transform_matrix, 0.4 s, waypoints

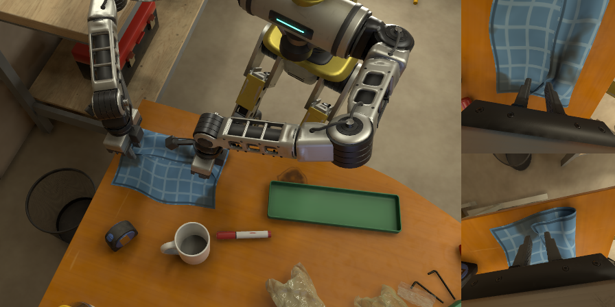R 502 -213 36, -3 8 -100, -95 -30 1, 26. L 443 -25 37, 2 -8 -100, -95 -30 0, 28. Base. Camera 798 260 1018, -39 -23 -89, -55 84 2
right matrix: 0.298 -0.954 -0.033 0.502 -0.951 -0.300 0.082 -0.213 -0.088 0.007 -0.996 0.036; gripper: 0.026
left matrix: 0.301 -0.953 0.024 0.443 -0.950 -0.302 -0.084 -0.025 0.087 0.003 -0.996 0.037; gripper: 0.028
base: 0.000 0.000 0.000

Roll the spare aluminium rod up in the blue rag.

right matrix: 0.298 -0.954 -0.033 0.585 -0.950 -0.300 0.081 -0.186 -0.087 0.007 -0.996 0.058; gripper: 0.028
left matrix: 0.301 -0.953 0.024 0.526 -0.950 -0.302 -0.084 0.002 0.087 0.003 -0.996 0.059
